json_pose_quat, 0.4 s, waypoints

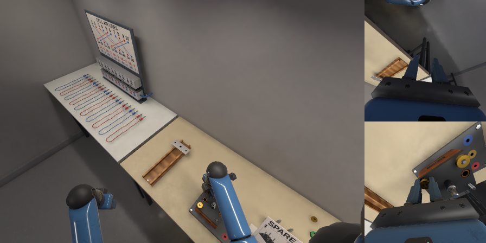R 387 -173 933, 0 -1 -100, -95 -30 0, 22. L 360 274 1001, 18 -3 -98, 11 99 -1, 34. Base. Camera 108 -9 1765, 67 -7 -74, -11 -99 0
{"right": {"position": [0.387, -0.173, 0.933], "rotation": [0.001, 0.806, -0.592, 0.003], "gripper": 0.022}, "left": {"position": [0.360, 0.274, 1.001], "rotation": [0.091, 0.056, 0.994, -0.009], "gripper": 0.034}, "base": [0.000, 0.000, 0.000]}

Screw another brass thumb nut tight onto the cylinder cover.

{"right": {"rotation": [0.002, 0.494, -0.869, 0.002], "gripper": 0.015}}
